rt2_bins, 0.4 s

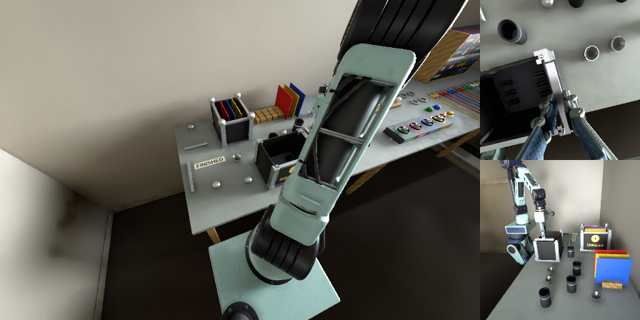R 372 -384 206, 1 0 -100, 0 -100 0, 13. Base. Head -20 52. Camera -9 109 697, 58 -21 -79, -34 -94 0

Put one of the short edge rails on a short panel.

0 128 137 127 128 118 129 254 128 128 128 128 128
